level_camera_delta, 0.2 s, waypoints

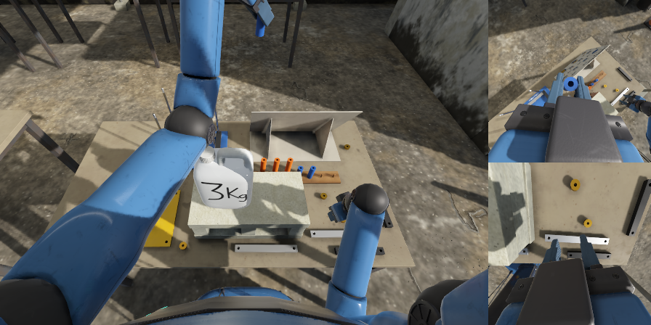R 311 691 285, 7 97 23, 95 -13 27, 40. L 44 221 594, 46 74 50, 64 11 -76, 25. Base. Head 0 54. Camera 830, 0 81 58, 100 0 0

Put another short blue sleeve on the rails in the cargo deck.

R499500500500500500500 L477516505497498502475
